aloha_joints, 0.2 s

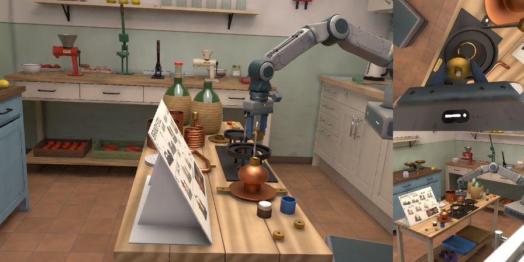R joints -23 64 21 60 -22 60 82, 620 366 899, -1 0 -100, 62 79 0, 55. Torso joints 589. Base. Camera 536 1678 1231, 22 -94 -25, -97 -24 5
[-0.400, 1.124, 0.373, 1.047, -0.379, 1.039, 1.433, 0.50, 0.589, 0.000, 0.000, 0.000]

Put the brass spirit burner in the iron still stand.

[-0.446, 1.208, 0.349, 0.902, -0.361, 1.077, 1.496, 0.41, 0.589, 0.000, 0.000, 0.000]
